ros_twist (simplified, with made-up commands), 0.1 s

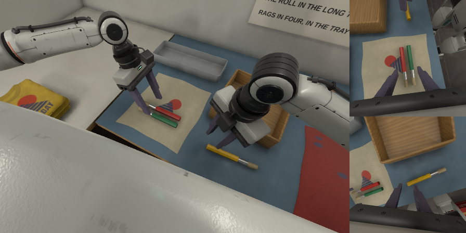R 359 -15 79, 2 13 -99, -60 -79 -11, 40. L 415 225 60, -3 -29 -96, -99 11 0, 67. Base. Head 22 58. Camera 134 26 509, 49 20 -85, 37 -93 0

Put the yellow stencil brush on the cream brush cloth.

right_twist: {linear: {x: -0.008, y: -0.038, z: -0.006}, angular: {x: -0.04, y: 0.10, z: -0.70}}
right_gripper: {position: 0.040}
left_twist: {linear: {x: -0.004, y: -0.016, z: -0.007}, angular: {x: 0.00, y: 0.00, z: 0.00}}
left_gripper: {position: 0.067}
cmd_vel: {linear: {x: 0.000, y: 0.000}, angular: {z: 0.00}}
head: {pan: 0.00, tilt: 0.00}
